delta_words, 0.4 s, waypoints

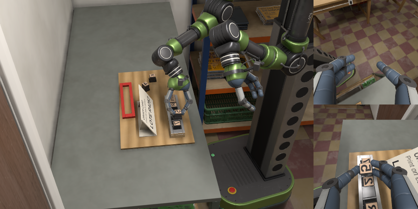R 67 1022 1073, -5 72 -69, -99 -12 -6, 22, tips 0 -20 144, 12 19 146, -12 19 146. L 302 795 882, 58 78 -23, -42 5 -90, 50, tips 0 34 145, 12 -33 147, -12 -32 147. Base. Camera 1116, -1 68 74, 100 2 0

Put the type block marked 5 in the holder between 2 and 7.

R left 5 down 25 tipaway 0 close 15t500518493i500483493m500483493 L right 0 close 1t500500501i500500500m500500500 B500500500
